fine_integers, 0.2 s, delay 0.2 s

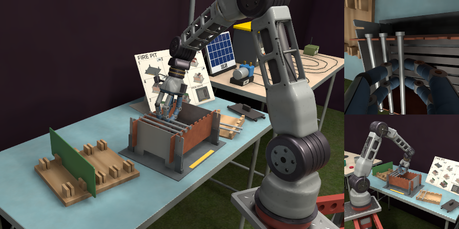R 503 -452 139, 29 17 -94, -82 -46 -34, 6, tips 18 -11 147, 18 11 147, -18 12 147, -18 -11 147. Base. Camera 972 585 681, -39 -82 -42, -91 41 6
50304,-45190,13913,-24463,14255,-2385,596,1823,-1088,14701,1842,1109,14728,-1842,1175,14658,-1842,-1064,14700,0,0,0

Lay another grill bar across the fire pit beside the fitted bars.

50313,-45182,13885,-24459,14251,-2365,1244,1823,-1490,14666,1842,1506,14699,-1842,1572,14633,-1842,-1445,14672,15,-4,-2
